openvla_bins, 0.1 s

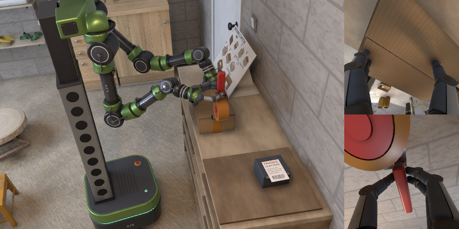R 219 -108 1557, 99 -12 6, -13 -75 65, 16, tips 0 -18 145, 12 15 146, -12 17 146. L 209 -104 1858, 8 78 61, 59 46 -66, 126, tips 0 75 145, 12 -74 147, -12 -74 147. Base. Camera 1193, -8 -79 -61

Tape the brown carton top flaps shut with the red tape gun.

127 122 134 121 128 128 3 128 128 128 128 128 128 128 128 128 128 128 128 128 128 128 237 128 128 128 128 128 128 128 128 128 128 128 128
